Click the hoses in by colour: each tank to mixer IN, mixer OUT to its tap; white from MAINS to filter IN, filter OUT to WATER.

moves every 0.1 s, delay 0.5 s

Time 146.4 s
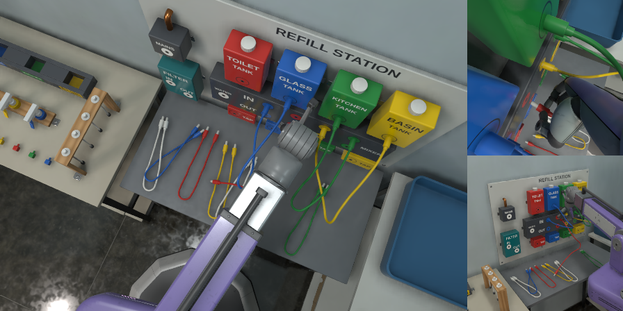C576 R532747328460571557571564470000t519536606i519557603m507532569r492529564l483531556e516698284

R501499499500499500500
R502499501501497500500
R504498502501495500500
R504498503501495500500
R504498504501496500500m500501501l501500502
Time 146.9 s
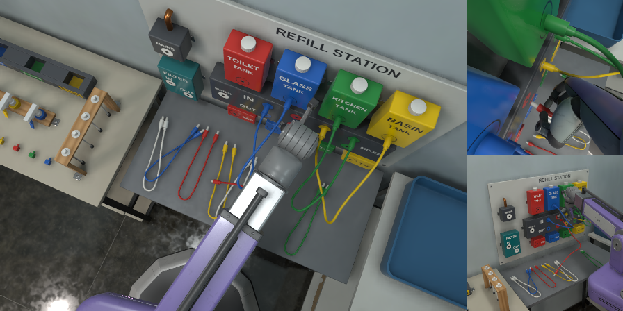C576 R532747328460571558571564470000t518536605i519558604m507532568r492528562l483531555e516698284

R504499506
R504499507
R503499507501501499500
R503498506502502499500t500515489i503486490
R503499506502502499500t502518487i504484488
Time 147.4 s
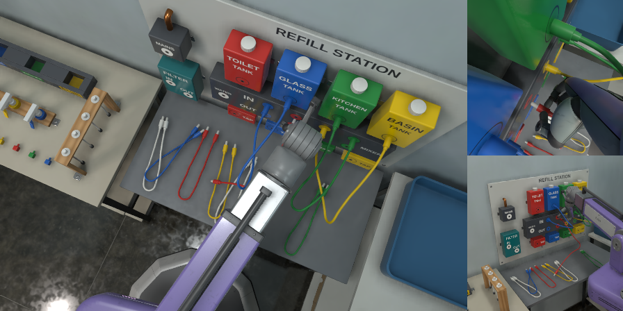C576 R533747329457571556572564475000t518536605i519558604m507532569r492528563l483531555e519698285

R502499505502502499500t502520485i504481486
Rt504522483i505479483
R501499503t505525480i506477480
Rt505527477i506476477
hold
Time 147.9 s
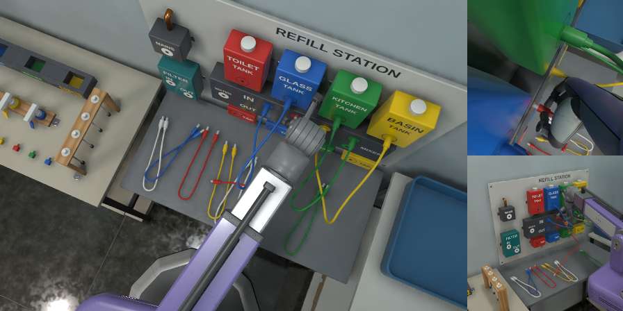C576 R535747332457570558573564476000t517536605i519558604m507533570r493529563l483531556e520698287

hold
Rt503517489i503485489r499500500l500500501
Rt500502499i500498499r499500500l500500501
Rt501499500i500501500r500500499l501500500
Rr500500499l501500500
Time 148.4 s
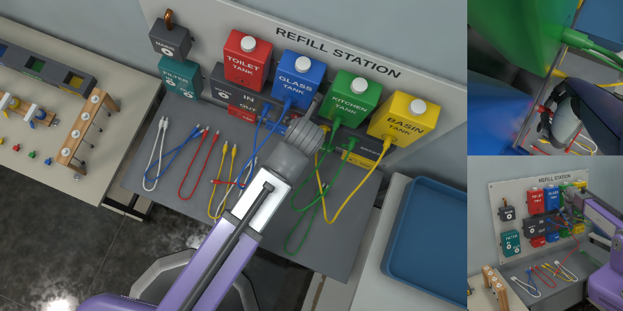C576 R535746333459569559573564476000t515536605i519558604m507533570r493529563l483531556e519699287

Rt501498500i500501500
Ri499501501
Rt500495500i499505501
Rt501494500i499507501m500500503r500500503l500499505
Rt501497499i499507501m500500508r499501509l500500509
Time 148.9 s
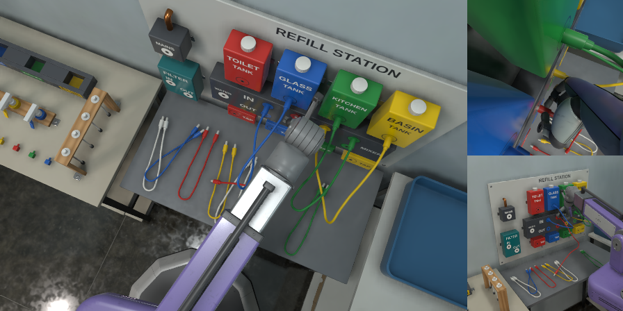C576 R536746333459569559573564476000t515536606i519559604m507533570r492528564l483531556e519698287

Ri500502500m499502509l500500509
Rt501501499m499502509l500502509
R499500498500501500500m499503508r500501503
R498501498500503500500i500499500m500502507r500501503l500501505
R497501497501505500500r500501503l500501502
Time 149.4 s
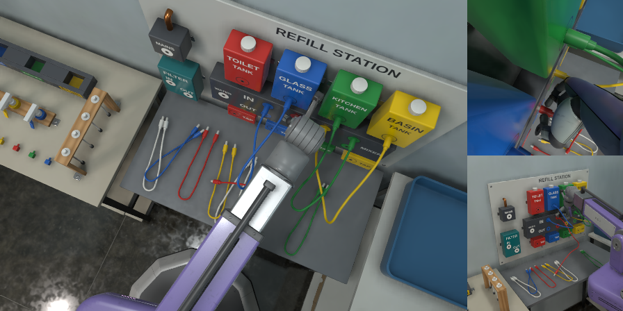C576 R536746334459569559573564476004t516530605i518565605m507533572r492528566l483530558e519699287

R497501497501505500500m500501503r500501502l500501502
R498501497500505500500l500501502
R499500498500503500500
hold
hold
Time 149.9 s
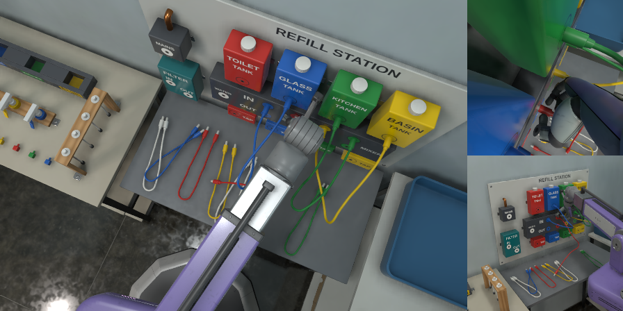C576 R535747333460569560572564474005t517530604i518566605m506535585r492530576l482531568e518699287

hold
R500500499
hold
hold
R500500499
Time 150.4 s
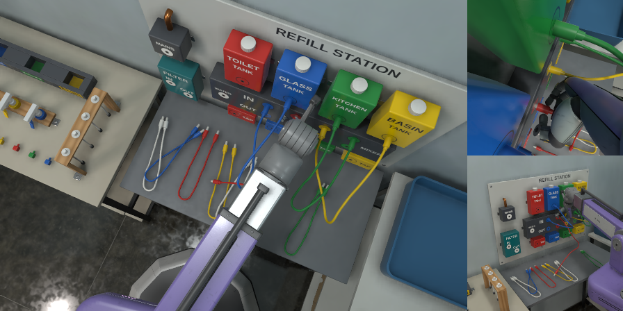C576 R534747332464569563571564470005t517531604i518565605m506536587r492531578l482532570e516699286

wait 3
Rt500503500i500497500
Rt500505500i500495499
hold
Ri501495499
Rt501501498i501496498
Rt502512492i503486491m500499497r500499497l501500498
Rt503521485i505479483m500498496r500499496l501499496
Rt504525483i506477480m500498496r500499496l502499496
R501498500500501500500t504525482i506476480m500498496r500499496l502499496
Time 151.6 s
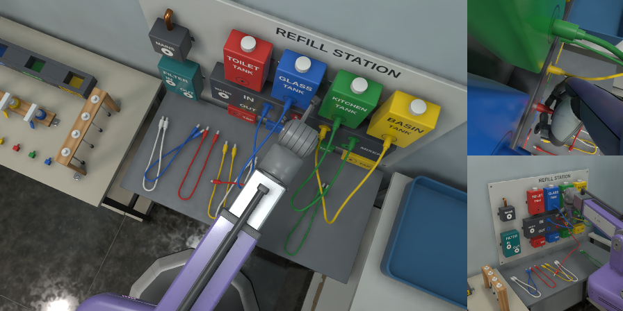C576 R534748332464569563571564470000t517534604i519561605m506536587r492531578l482532570e516700286

R502499501t504527480m500498496r500499496l501500496
R502499504499503500500t504527479i506478482m500499496r500499496l501499496
R503499507499505500500m500499496r500499496l501499496
R503498510500507500500m500499496r500499496l501500496
R503499512500507500500i506477481m500499496r500499496
R503499513500506500500i506477480m501499496r500499496
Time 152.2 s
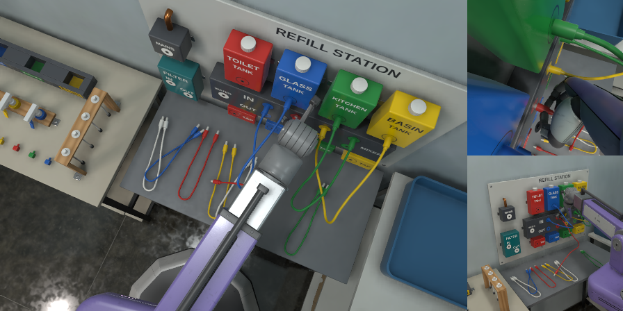C576 R534748332464569563570564470000t517535604i519558603m506533581r492530573l483531564e516700286

R502500510500504500500m500499496r500500496l500500498
R502500509501502499500
Rm500500497r500500497
R503501508500499500500
R504502508500498500500
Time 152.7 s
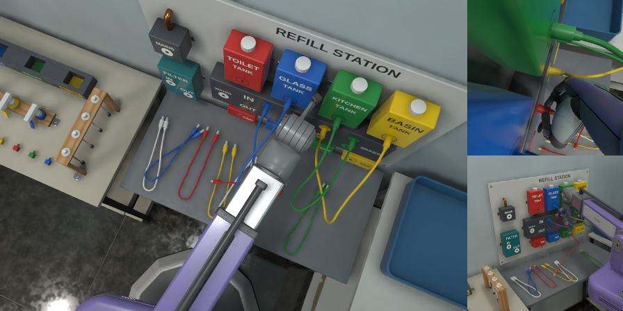C576 R535747334471569566567564462000t513537604i519558603m507532575r492528568l484531558e515699289

R504503507500497500500t509525479m500501499r499501498
R503503505500496500500
R501502502500495500500
R500502500500494500500
R499501499500495500500
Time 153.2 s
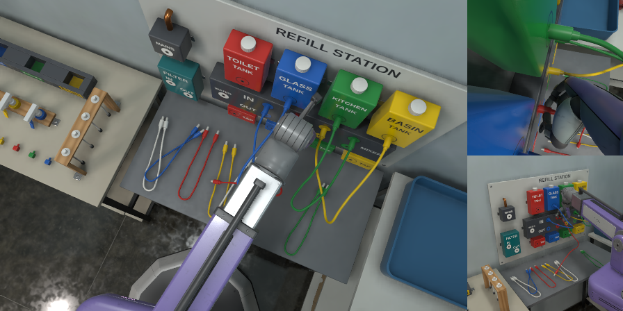C576 R535747335472569567566564461000t512537604i519558603m507532571r492528565l483531556e515699289

hold
R500501500
hold
hold
Rt503516490i503486491r500500499
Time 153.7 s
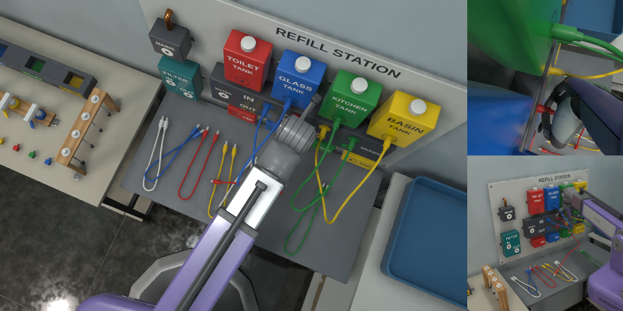C576 R535747334468569565569564466000t515537605i519558603m507532570r492529564l483531556e516699287

Rt500502499i500499499r500500499
Rt500499500i500501500r499500500
Rr499500500
Rt501499499r500500499
Rt501499499i500501500r500500499
Rt500496500i499504501
Rt501492499i498509502m500501508r500501506l500499504
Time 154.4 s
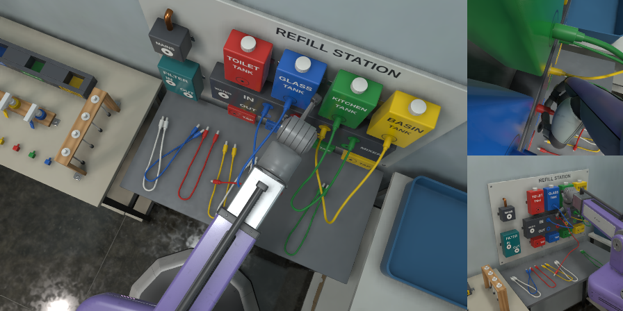C576 R535747334468569565569564467000t514535606i519560603m507532570r492529565l483531556e516699287

Rt502488500i498513502m500502509r500501507l499500508
Rt502492499i499508502m500500509r500501505l500500507
Rt502497499m499502508r500501503l500502509
Rm499502507r500501503
R501498498i500499500m499503506r500501503
R503494496m500501503r499501503
R504490491m500501502r499501503l500501502
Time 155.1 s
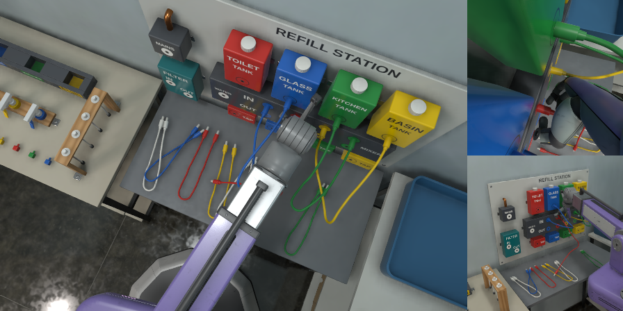C576 R535747334467569565569564467014t516523605i517572605m507534579r492530571l482530563e516700287

R505485483500499500500l500501502
R503485476498496497500r500500501l500501502
R496488473496491493500
R489493474494484488500
R485497476492478484500
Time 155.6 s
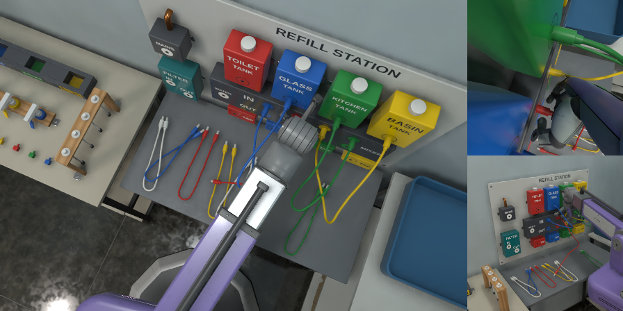C576 R536745333467569565569564467015t517524604i517571606m506536586r491531577l482532569e517698286

R486498479490473481500
R488497482488470481500
R492494485488470483500
R495489486488469484500
R495479489488469484500
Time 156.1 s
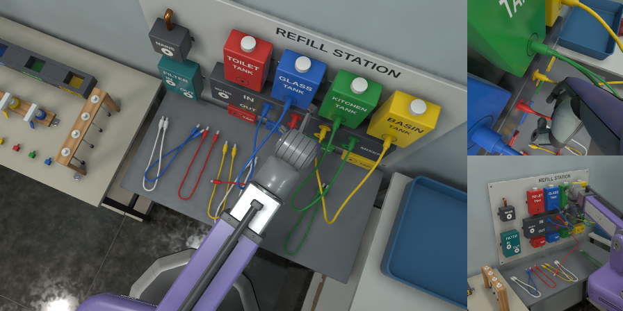C576 R533741320467578552583550478015t517524604i517571606m506536587r491532578l482532570e511694276

R491466493488471485500
R481459499489473486500
R465460506491476488500
R451472513493478490500
R442490519492480492500
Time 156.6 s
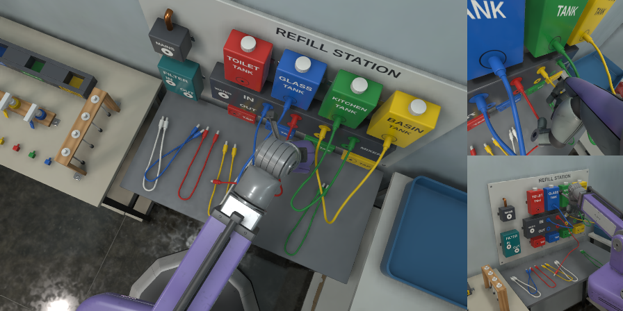C576 R530737311474595518596522519015t517524604i517571606m506536587r491532578l482532570e503690272

R443514520491482495500
R447534519490484497500
R455550515489485499500
R464560511489487500500
R473564506490488501500
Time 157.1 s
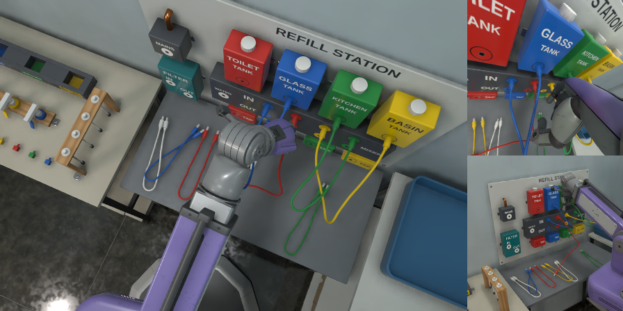C576 R512722314493600495583509555015t517524604i517571606m506536587r491532578l482532570e486679277

R479566501490489502500
R483568497490490502500
R487569493491490502500
R489568490492490502500
R490568486492490502500
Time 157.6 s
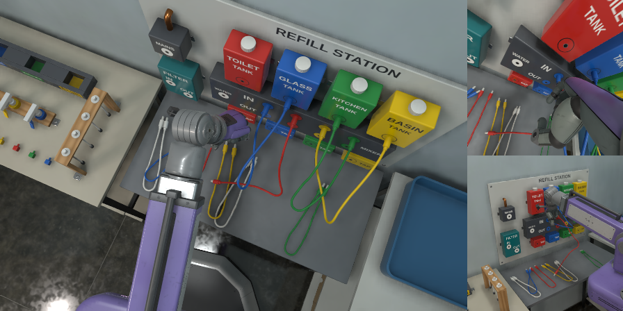C576 R491746321500597476567518572015t517524604i517571606m506536587r491532578l482532570e470697286

R490568484492490501500
R490567481493490501500
R491562480494490501500
R494553480495492501500
R498540482497495501500
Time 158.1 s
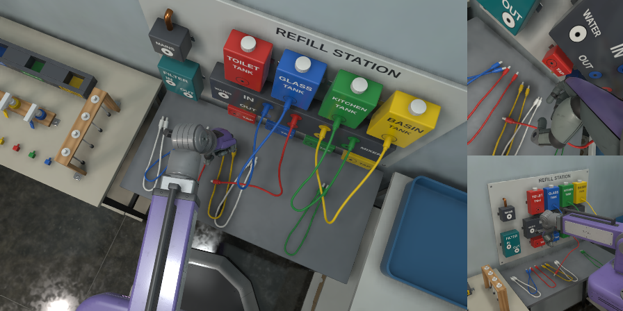C576 R484781317503592460553532578015t517524604i517571606m506536587r491532578l482532570e467723288

R501524488499497501500
R503511493
R502503497
hold
hold
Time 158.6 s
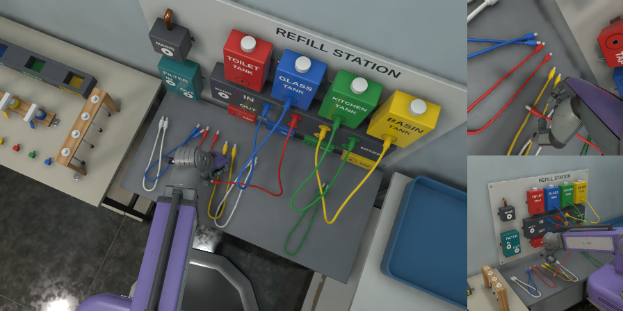C576 R480810307509587451541542581015t517524604i517571606m506536587r491532578l482532570e465746284

hold
hold
hold
R501499500
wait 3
R503503501
R505507501
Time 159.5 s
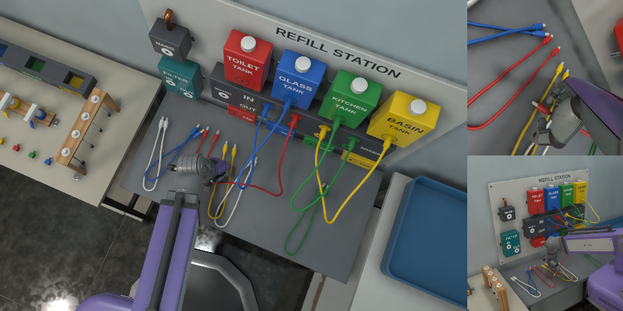C576 R481813306509587451540542582015t517524604i517571606m506536587r491532578l482532570e465749282

R508512499500501499500
R508514497
R506511496
R504507496
hold
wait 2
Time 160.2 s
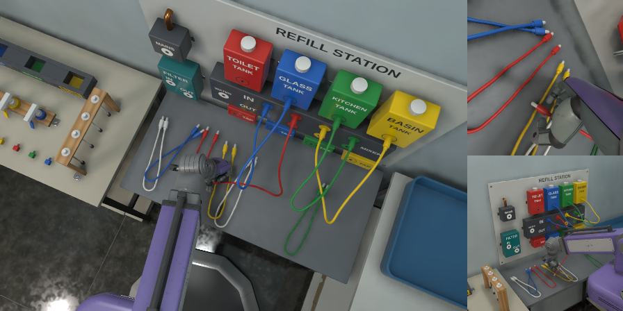C576 R483817306509587451541542581015t517524604i517571606m506536587r491532578l482532570e467752283

hold
hold
hold
hold
hold
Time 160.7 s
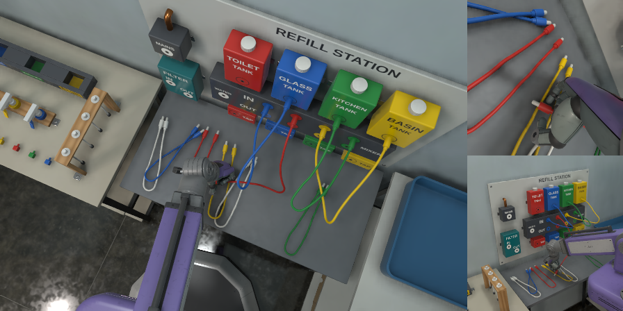C576 R484820305509587451541541581015t517524604i517571606m506536587r491532578l482532570e468754282

hold
hold
hold
Rt500503500i500497499
Rt500505500i500495499
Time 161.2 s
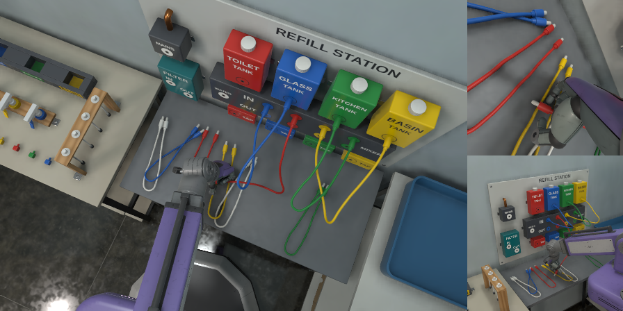C576 R484820305509587451541541581015t517524604i517571606m506536587r491532578l482532570e468754282

hold
Rt500503500i500495500
Rt500502500i500496500
Rt500502500i500496500
Rt500502500i501495499
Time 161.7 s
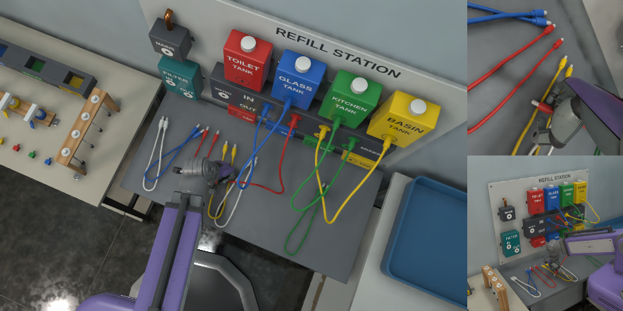C576 R484820305509587451541541581012t517526604i517569605m506536587r491532578l482532570e468754282

Rt500503500i501495499
Rt500503500i501495499
Rt500504500i500495499
Rt500502499i500498499
Rt502513493i503487491m500499497r500499497l501499498
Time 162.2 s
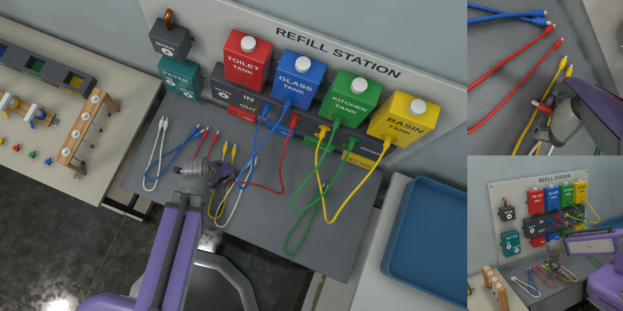C576 R484820305509587451541541581004t517530604i518563605m506536587r491532578l482532570e468754282

Rt503522486i505479483m500498496r500499496l501499496
Rt504527481i506476478m500498496r500499496l502499496
R500498500m500498496r500499496l502500496
R499494501t504527480i506477479m500498496r500499496l502500496
R498489505502501500500i506477480m500499496r500499496l501499496
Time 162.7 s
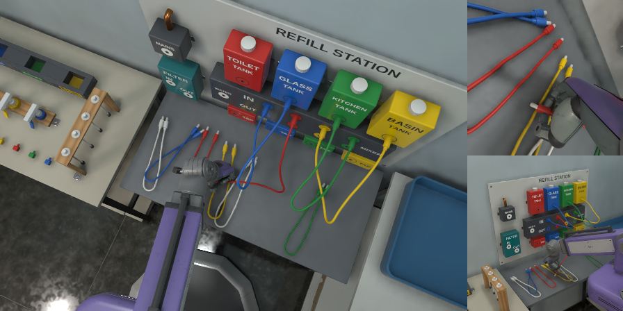C576 R484820305509587451541541581000t517533604i519558604m506536586r491531578l482532570e468754282

R498482512505503500500t504527479m501499496r500499496l501499496
R500476521510507501500t504527478m501499496r500499496l500499496
R504472530516513502500t503524480i505479482m500499496r500499496
R507471534521517503500t502520484i504482486m500499496r500499496l500500497
R509468536523520503500i504482487m500499496r500500496
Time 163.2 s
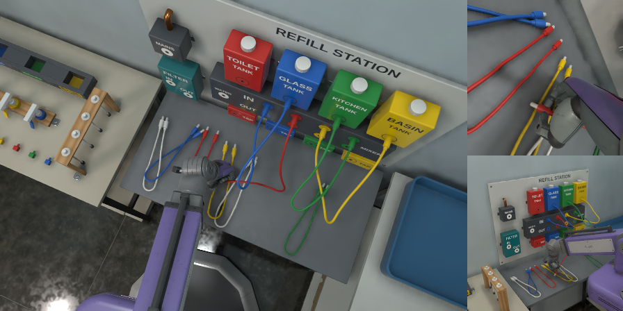C576 R484818306509587452541541582000t518535605i519557603m506533580r492530572l484531563e467752282

R510463535522521503500t503522482i504480484m500500496r500500496l500501498
R510458531520523503500t504524479i505478481r500500496
R509452526519525503500t505526477i506476479m500501498
R508447521517526503500m500501498
R508443515514527502500l501500501
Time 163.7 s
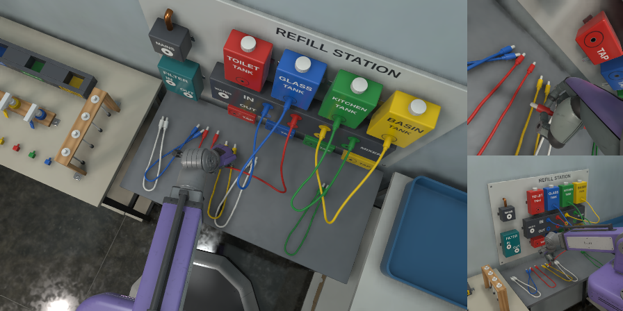C576 R485804321498597477559520579000t517535606i519557603m507532574r492528567l483530557e469743285

R507439510512529501500
R507438506510530500500
R507437503509530499500
R507438500508530498500
R507438499507530497500
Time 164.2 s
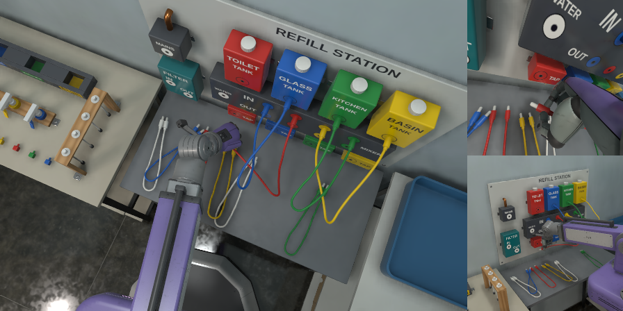C576 R489780335490599510587503550000t518536606i519557603m507533570r492528564l483531556e468727288

R508439499505530494500
R508442499504529491500
R508449501503525489500
R508462505503519490500
R508476509501512492500
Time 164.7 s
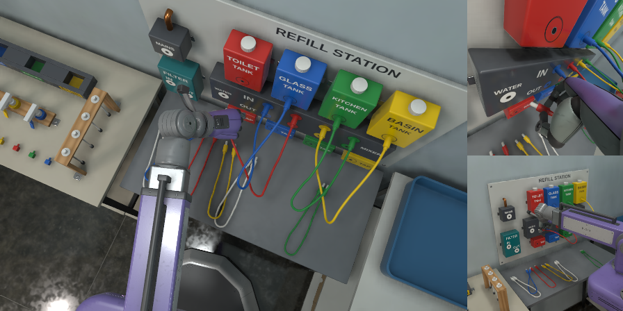C576 R493748338502596528600497500000t518536606i519557603m507533570r492528564l483531556e462705295

R506489510
R504496508
R503500503
hold
R501499499t502524479i505478482
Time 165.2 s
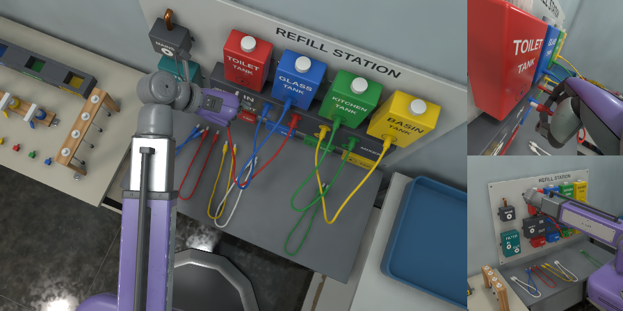C576 R498726340527592529592484463000t518536606i519557603m507533570r492528564l483531556e457691307

Rt502520483i504482486m500499499r500500497l500500499
Rt501516487i503485490m500499498
R501499500t502513489i502488492m500499499
R501498501499499500500i502487492r500500499l501500501
R502497503498498501500
